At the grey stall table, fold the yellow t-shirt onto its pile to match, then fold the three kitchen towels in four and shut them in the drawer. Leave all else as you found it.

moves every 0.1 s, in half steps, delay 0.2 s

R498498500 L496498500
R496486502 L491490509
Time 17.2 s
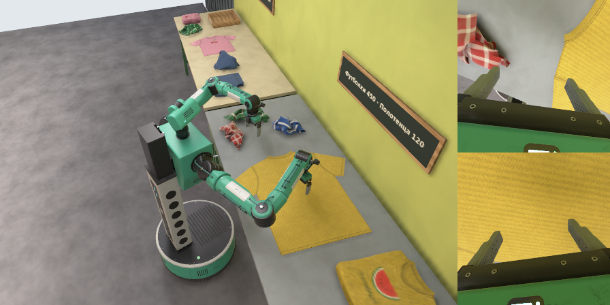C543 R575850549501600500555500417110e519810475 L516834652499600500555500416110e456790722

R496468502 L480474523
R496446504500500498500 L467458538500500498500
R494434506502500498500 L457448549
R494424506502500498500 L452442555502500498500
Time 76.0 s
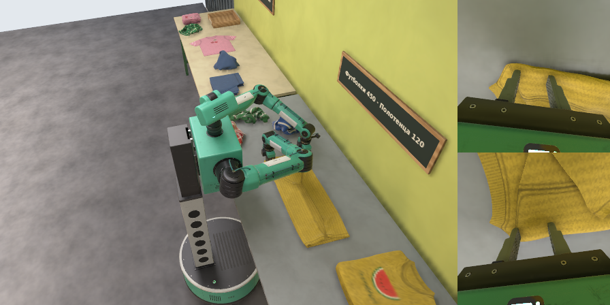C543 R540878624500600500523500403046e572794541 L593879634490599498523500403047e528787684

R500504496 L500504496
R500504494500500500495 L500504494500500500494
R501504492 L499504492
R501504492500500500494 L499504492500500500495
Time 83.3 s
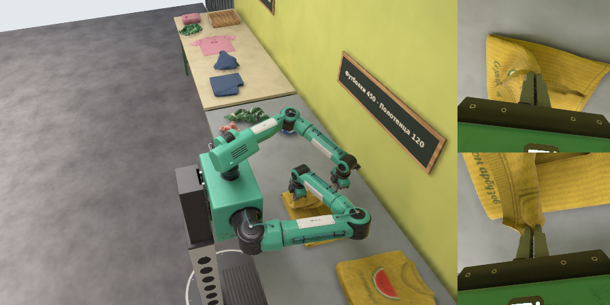C543 R566844521497599510524510403004e603774433 L618844532490599509523511403002e561769594

hold
hold
hold
hold
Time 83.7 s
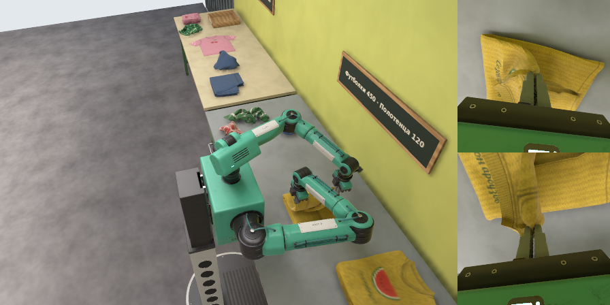C543 R567844518497599510524510403004e604774429 L619844530490599509523511403002e562769591

hold
hold
R498500498 L498500498
R499504492504500502500 L499504492504500500500
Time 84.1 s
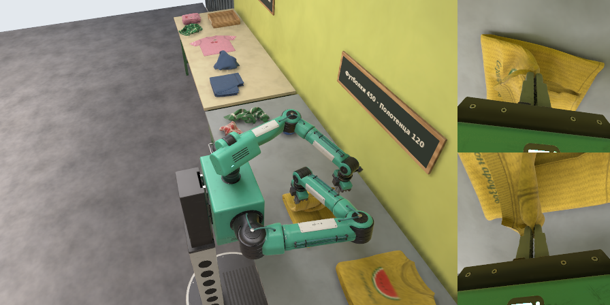C543 R567844518497599510524510403004e604774429 L619844529490599509523511403002e562769591

R503510482510500501500 L501510484510500501500
R504516472514500503500 L504516474514500501500
R506522466516500505500 L506520468516502501500
R506524464518500505500 L506522466518502501500
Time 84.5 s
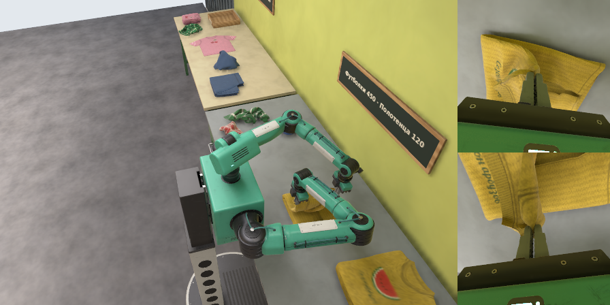C543 R567845517497599513524513404004e605775426 L619846528490599512523514404002e563769588

R506526464518500505500 L506524466520502503500
R506526464518502505500 L506524466520500503500
R508526463520502505500 L508526465520502501500
R508526463520500505500 L508528465520502501500
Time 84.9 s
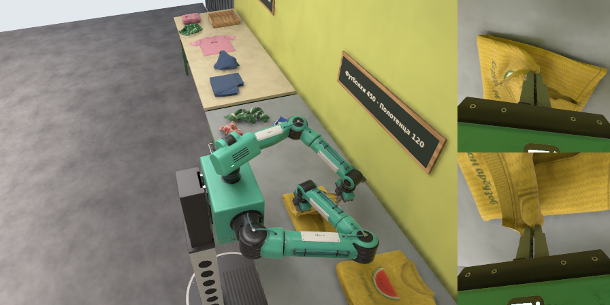C543 R569850510494597525523526406004e604782411 L621851522488596524521526406002e568771576

R508528463520500505500 L506530466520502501500
R506532464518500505500e475532422 L506532466520500501500e517524419
R506536464518500505500e473526424 L506536466518500501500e512528417
R506538464518500505500 L506538468518500501500
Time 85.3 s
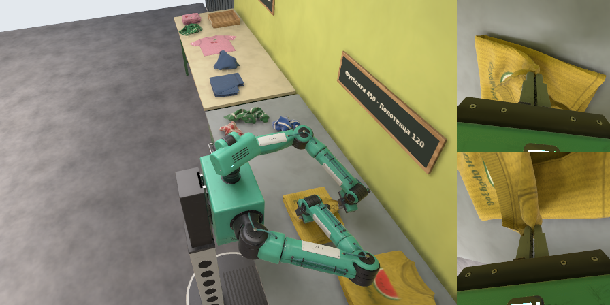C543 R571856502491592538522539411004e601789394 L623857514488592538520540410002e573775562

R504538468518500505500 L506538470518500501500
R504536472516500503500 L504536472516500501500
R504530476514502503500 L502530476514502501500
R503524480510502503500 L501524484510502499500
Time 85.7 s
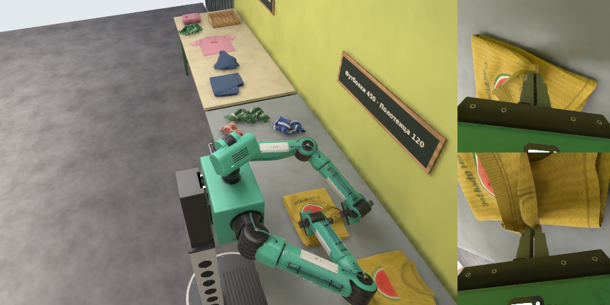C543 R572864494488586550520551417004e594795379 L624865507486586550520552417002e575781545

R501518486506500502500 L501518488508500499500
hold
R498502498502500500500 L498502498
hold
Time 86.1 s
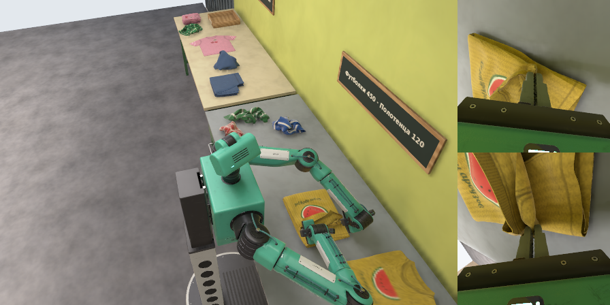C543 R573870490486581557519558421004e589799371 L625870503486581557519558421002e574787535

hold
hold
hold
R498498504
R496498504 L496498504
